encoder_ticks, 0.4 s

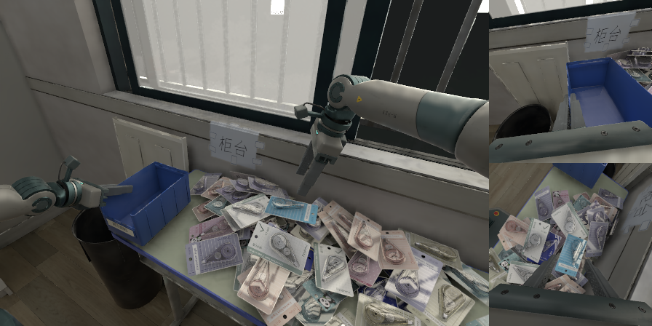R joints 102 -10 -102 48 -61 74 -59, 689 208 203, -2 28 -96, 91 40 10, 72. L joints 93 111 -113 109 68 -12 16, 485 706 108, 86 6 -51, 8 -100 2, 3. Torso joints 622. Camera 131 52 609, 72 44 -53, 52 -85 0
3213,1932,882,2598,1349,2894,1375,72,3103,3313,762,3286,2826,1912,2234,3,622

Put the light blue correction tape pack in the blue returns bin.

3175,1923,864,2604,1343,2797,1528,72,3074,3354,950,3371,2972,1776,2144,0,624
